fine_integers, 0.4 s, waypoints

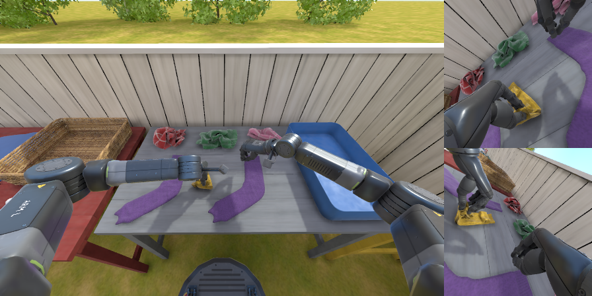R 538 -104 866, 15 19 -97, 60 76 24, 0, tips 14 43 123, 22 51 126, 4 50 126, -13 51 122, -27 53 110. L 447 78 828, -9 0 -100, -100 1 9, 3, tips 16 -33 126, 22 -51 126, 9 -51 127, -13 -47 122, -27 -49 110. Base. Head 0 43. Camera 95 -1 1386, 70 0 -71, 0 -100 0
53845,-10391,86647,9998,28743,3542,0,1390,4251,12297,2178,5114,12586,398,5003,12552,-1269,5101,12189,-2717,5317,10956,44723,7813,82790,21613,-21859,-933,330,1593,-3279,12552,2215,-5088,12584,859,-5130,12667,-1286,-4680,12200,-2711,-4927,10958,0,0,0,-8,7512

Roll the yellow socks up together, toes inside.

53837,-10403,86659,9999,28742,3548,48,1481,4445,12249,2107,4844,12471,353,4970,12526,-1268,5108,12188,-2710,5325,10955,46481,7961,82994,20851,-19625,-3509,0,1969,-7310,10638,1858,-2940,11566,485,-4006,12036,-1279,-4727,12184,-2704,-4924,10958,-63,-1,-4,-51,7502
